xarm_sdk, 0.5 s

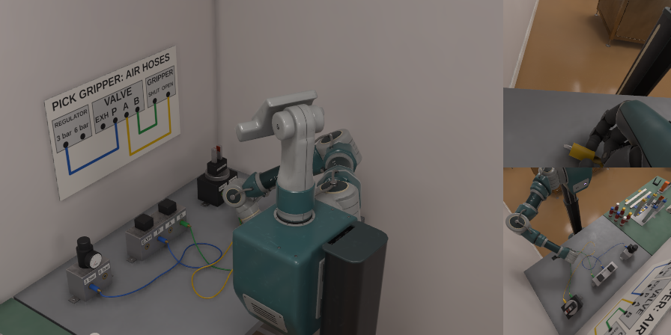R 374 -366 7, -7 -34 -94, -93 35 -6, 0, tips 18 36 105, 18 59 106, 7 43 65, -10 40 58, -22 40 53. Base. Camera -620 905 1224, 57 -66 -50, -76 -65 0
arm.set_servo_cartesian([373.8, -365.8, 7.2, -176.2, -20.2, -111.8])
arm.set_gripper_position(2)
arm.move_thumb(17.9, 36.0, 105.1)
arm.move_index(18.4, 59.1, 106.4)
arm.move_middle(6.8, 43.3, 64.9)
arm.move_ring(-9.9, 40.3, 58.2)
arm.move_little(-21.5, 40.2, 53.1)
base.move(0.0, 0.0, 0.0)

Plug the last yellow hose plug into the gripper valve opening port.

arm.set_servo_cartesian([421.1, -331.7, 41.2, -170.3, -18.6, -88.1])
arm.set_gripper_position(0)
arm.move_thumb(18.9, 46.0, 101.1)
arm.move_index(20.4, 50.2, 102.3)
arm.move_middle(6.8, 45.5, 62.7)
arm.move_ring(-9.8, 41.8, 56.3)
arm.move_little(-21.7, 41.8, 50.9)
base.move(-0.1, 0.0, 0.0)
